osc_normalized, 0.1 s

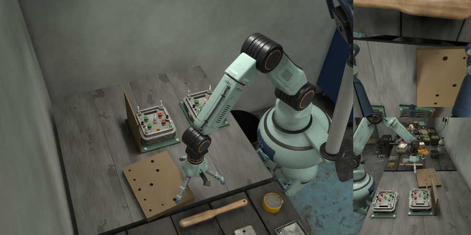R 445 143 69, -1 0 -100, 91 -42 -1, 142, tips 0 -107 130, 94 54 130, -95 54 129. Base. Camera 791 885 1287, -24 -64 -73, -94 34 1

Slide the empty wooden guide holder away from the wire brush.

[0.000, 0.000, 0.000, 0.000, 0.000, 0.000, -1.00, 0.000, -0.005, -0.006, 0.000, 0.000, 0.000, 0.000, 0.000, 0.000, 0.000, 0.000, 0.000]
